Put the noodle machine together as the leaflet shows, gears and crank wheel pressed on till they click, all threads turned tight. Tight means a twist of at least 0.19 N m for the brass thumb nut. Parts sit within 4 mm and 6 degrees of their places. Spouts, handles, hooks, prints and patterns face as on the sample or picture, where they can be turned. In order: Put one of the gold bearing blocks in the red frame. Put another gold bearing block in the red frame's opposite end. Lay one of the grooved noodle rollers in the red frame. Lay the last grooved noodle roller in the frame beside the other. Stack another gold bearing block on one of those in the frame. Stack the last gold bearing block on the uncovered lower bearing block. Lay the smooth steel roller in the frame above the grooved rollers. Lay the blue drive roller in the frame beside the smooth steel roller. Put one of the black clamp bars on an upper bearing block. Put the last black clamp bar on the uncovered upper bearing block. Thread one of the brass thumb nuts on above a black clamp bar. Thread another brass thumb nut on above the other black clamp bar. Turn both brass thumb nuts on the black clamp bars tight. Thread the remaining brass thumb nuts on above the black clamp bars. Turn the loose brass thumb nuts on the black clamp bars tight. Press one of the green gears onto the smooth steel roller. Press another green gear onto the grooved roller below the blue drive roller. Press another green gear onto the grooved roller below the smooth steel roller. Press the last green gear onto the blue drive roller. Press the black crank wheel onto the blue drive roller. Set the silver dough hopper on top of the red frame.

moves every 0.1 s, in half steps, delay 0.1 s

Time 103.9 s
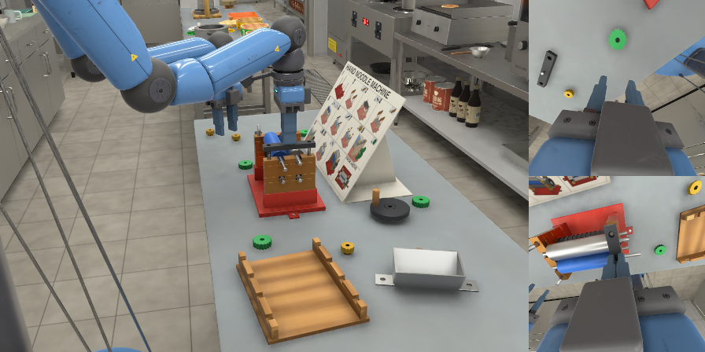C525 R511610525499600500516501401006e448561476 L471628595500600500429500430036e398568561

R500514500
R500512500
hold
hold
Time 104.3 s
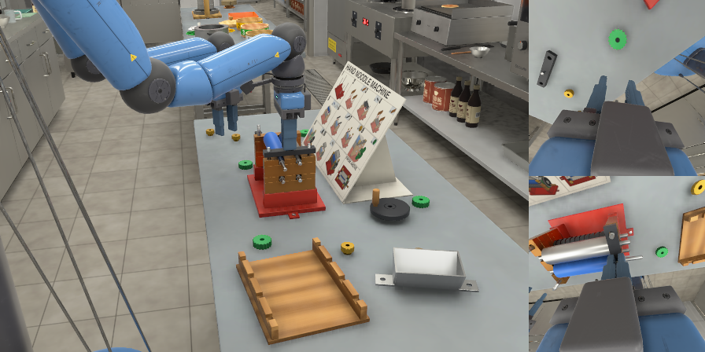C525 R511613525499600500516500401006e448562476 L471628595500600500429500430036e398568561

hold
R500504500
R500506500
R500506500
R500506500
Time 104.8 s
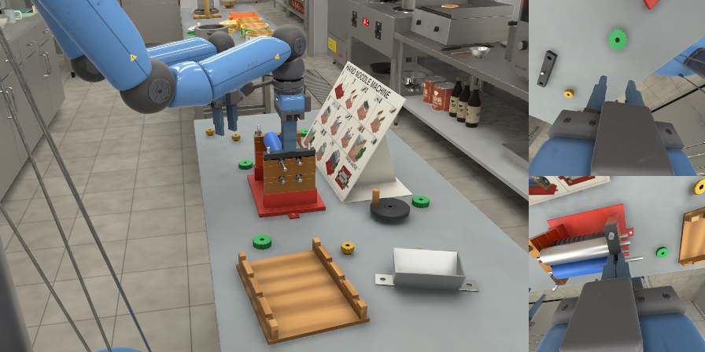C525 R511614525499600500516500401006e448562476 L471628595500600500429500430036e398568561

R500504500
hold
hold
R500502500500500500516
hold
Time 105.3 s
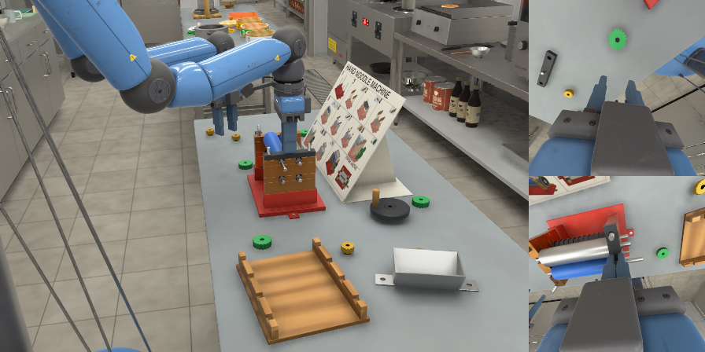C525 R511615525499600500516500401006e448561476 L470628595500600500429500430036e398568561

hold
hold
hold
hold
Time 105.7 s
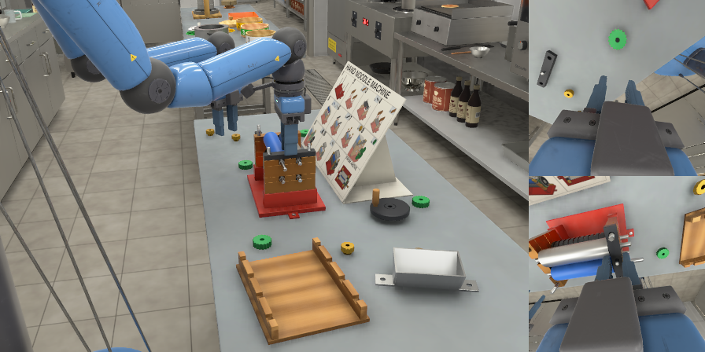C525 R511615525499600500516500401022e448562476 L471628595500600500429500430036e398568561

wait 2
R499484498
R501468493500498500500
R509468466497490499500
R517480431496478500500
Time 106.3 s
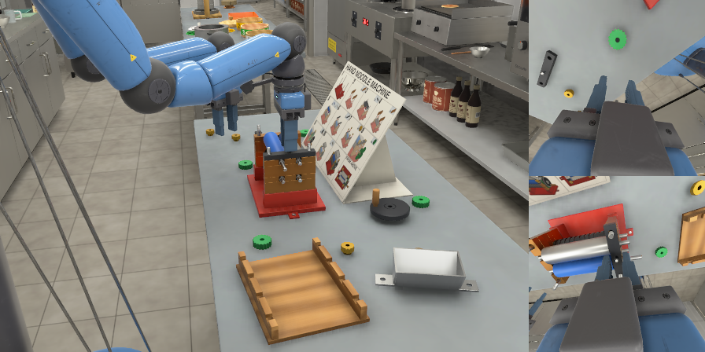C525 R511612524499600500516500401022e448562476 L471628595500600500429500430036e398568561

R522512408496460502500
R527544399498446501500
R525560404498438501500
R524560414500434500500
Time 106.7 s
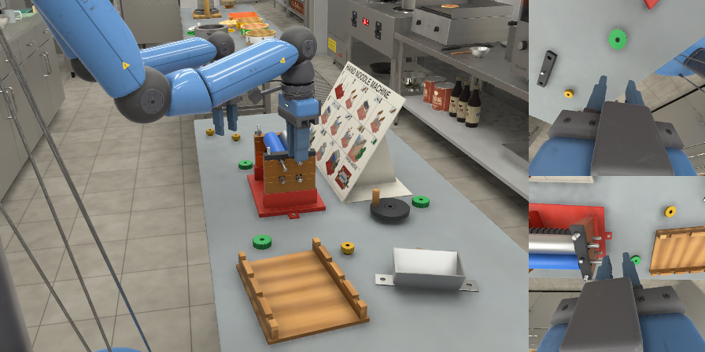C525 R516614506499600498543499410022e447564468 L470628595500600500429500430036e398568561

R525556420503434501500
R524548427503440501500
R518532445502456499500
R512518464504472498500
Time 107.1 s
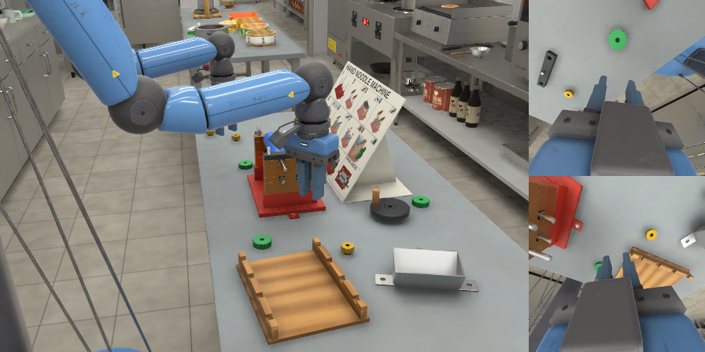C525 R521626488499600499580500440022e447566461 L471628595500600500429500430036e398568561

R506506483502486499500
hold
R500498500499500498500
hold
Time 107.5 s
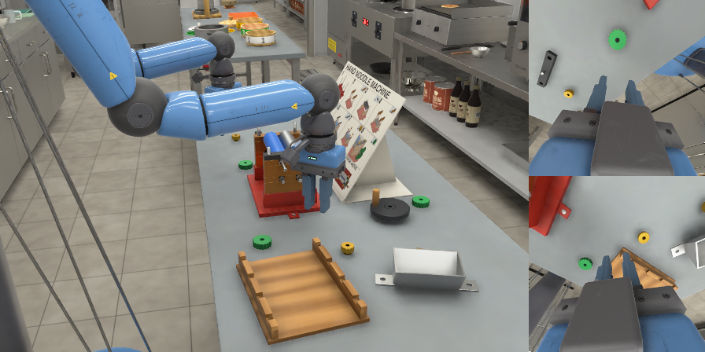C525 R523629483499600501587501451022e447566459 L471628595500600500429500430036e398568561

hold
B502499500
B507498500
R501500502 B514497500
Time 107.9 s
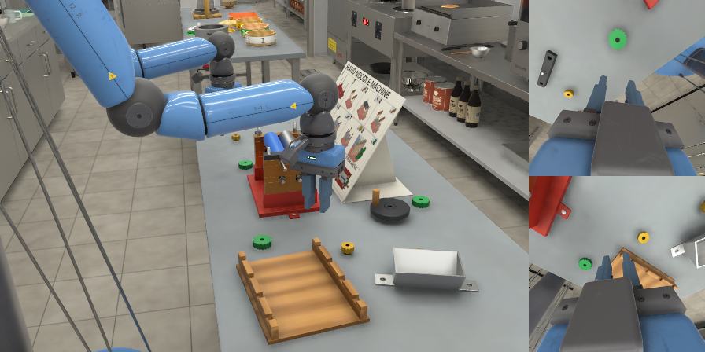C525 R523629483500600500587500451022e447566459 L471628595500600500429500430036e398568561

B520496500
B524494500
R505504502 B527494499
B530493499
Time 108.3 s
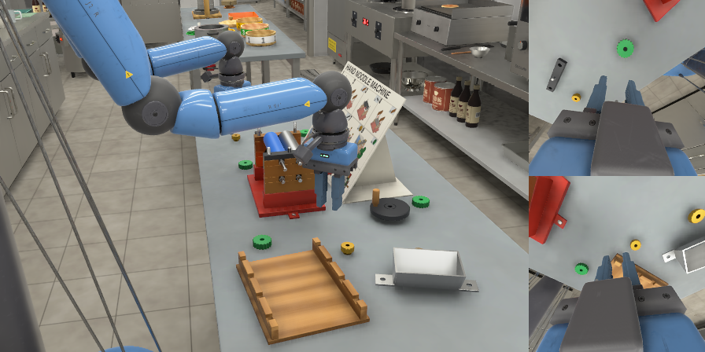C525 R531628484500600500587500451022e455566461 L478628596500600500429500430036e406568562

B532493500
B532492500
B532493500
B532493500
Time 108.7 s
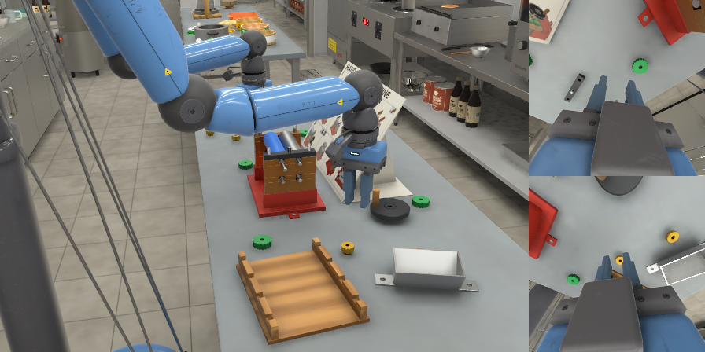C525 R545629487500600500587500451022e469566463 L493628598500600500429500430036e420568565

B530493500
B527494500
B523495500
B518496499
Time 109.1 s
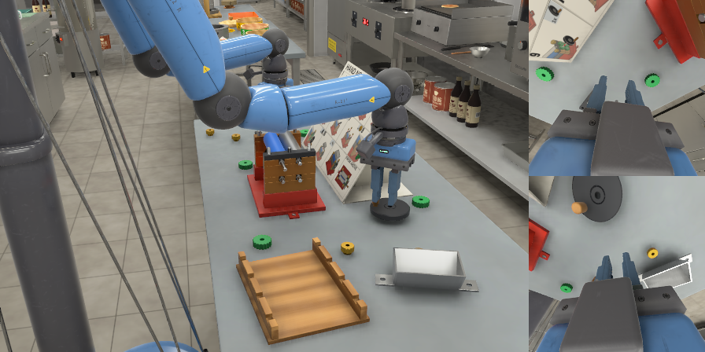C525 R559629489500600500587500451022e482566465 L507628601500600500429500430036e434568567

B513496499
B508498500
hold
hold
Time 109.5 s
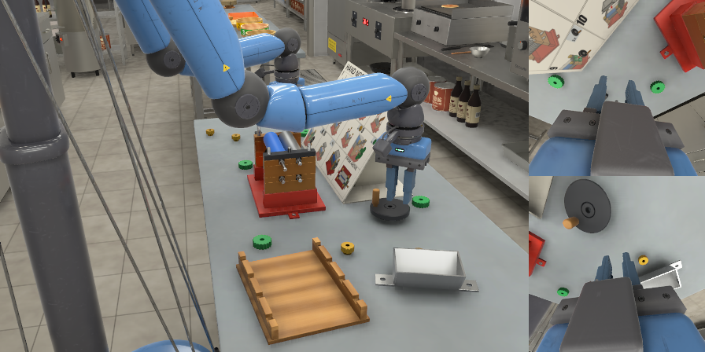C525 R565629490500600500587500450022e489566466 L513628601500600500429500430036e440568568

R499498498500498500528 L496498502
R506498490499494498500 L492500514500504500500
R517498477497486495500 L486504528500512500500
R528496455496470493500 L475506555500522500500
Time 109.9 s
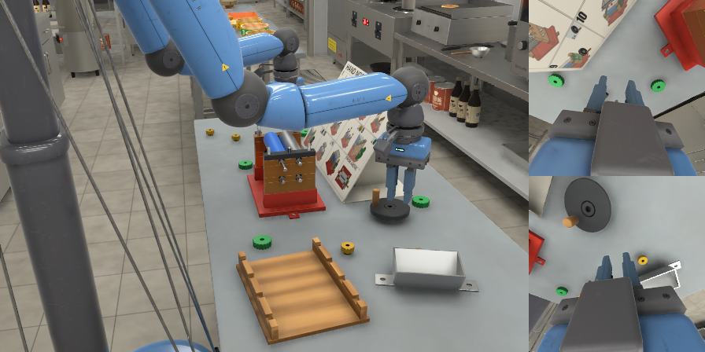C525 R565629489500600500588500452025e489566466 L512628603500600500428500431036e440568568

R532492437497456495500 L463508578500530500500
R522482428500454500500 L455510589500534500500
R511480428501460506500 L453510592500536500500
R502512449501474506500 L458510585502534499500
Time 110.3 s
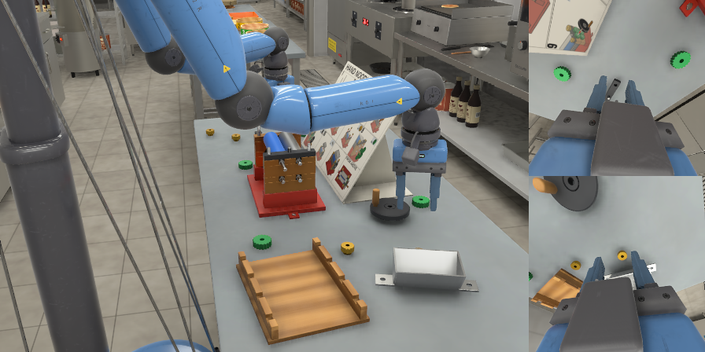C525 R572627476503600500598497479050e491566462 L505630618500600500415500447036e439568573

R500548475500488504500 L464512572502528499500
R500556491 L473520551501520502500
R503544496500498500500 L484524534501514502500
R502530499 L492522518
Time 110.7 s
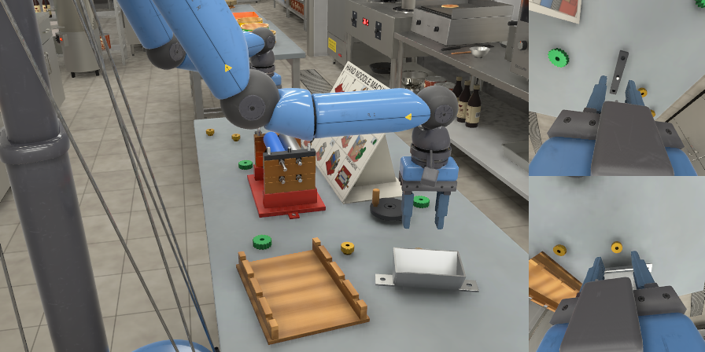C525 R572634469500600500600500491050e493564460 L497633634500600500406500466036e439566579

R500516500 L495516507502502499500
R497506499
R497502499
L500498500
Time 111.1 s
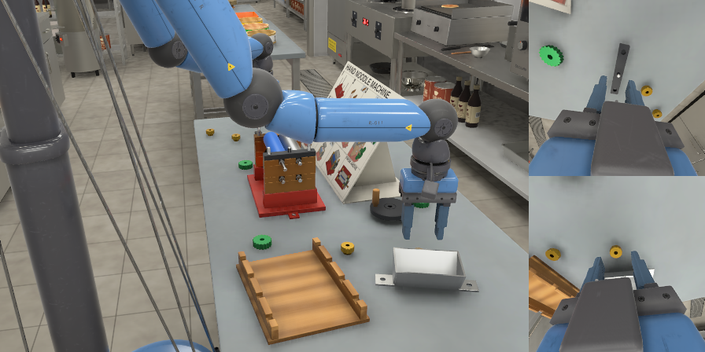C525 R572638469500600501600500492050e494564460 L496637636500600500405500470036e439566581

hold
hold
hold
hold
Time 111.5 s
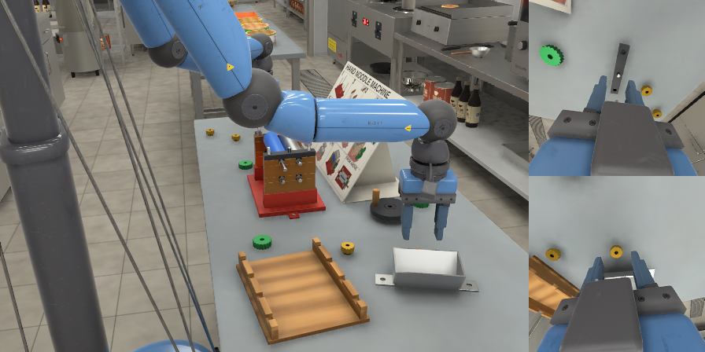C525 R572638469500600501600500492050e494564460 L496637636500600501405500470036e439566581

hold
hold
L500500500
R503500501 L503500501
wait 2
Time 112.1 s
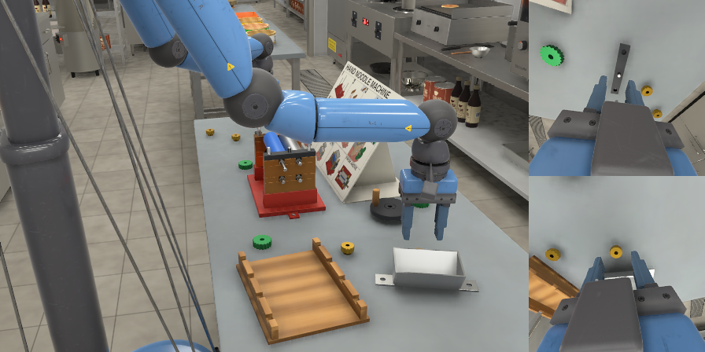C525 R572638469500600501600500492050e494564460 L496637636500600501405500470036e439566581

hold
R499510498 L497510499
R496524497499500498500 L495522498498502501500
R496536497 L495534498
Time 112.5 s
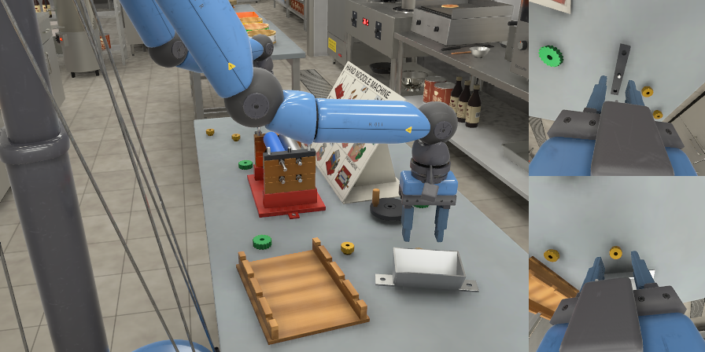C525 R572640469500600501600500492050e495564460 L496639636500600500405500470036e439566581

R497540499 L497538499
R500534500 L499534498
R500526500 L499526498
R499514498 L499514498
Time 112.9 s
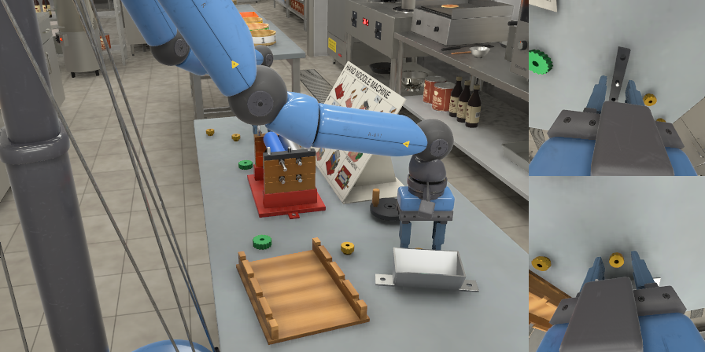C525 R572648469500600500600500492050e496563460 L495646636500600500404500470036e440565582

hold
R500498500
hold
R500500500498500501500
